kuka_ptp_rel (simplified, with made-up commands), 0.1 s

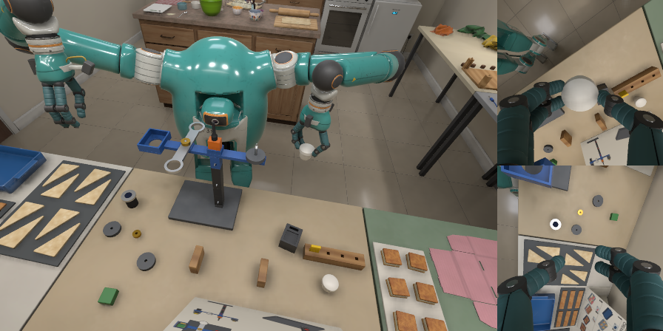R joints 113 101 -66 115 116 -104 44, 340 -345 429, 22 0 -98, 98 1 22, 38, tips 0 -28 145, 12 27 147, -12 27 147. L joints 86 88 -54 128 112 -97 -78, 321 270 291, 1 1 -100, 78 63 1, 39, tips 0 29 145, 12 -27 147, -12 -26 146. Torso joints 487. Base. Camera 870 26 805, -68 8 -73, 7 100 4

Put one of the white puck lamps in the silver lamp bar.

R: GRIP(39.0)
L: PTP_REL {A1 4.26, A2 -1.94, A3 0.48, A4 0.68, A5 3.73, A6 -1.56, A7 4.63}
L: GRIP(23.9)
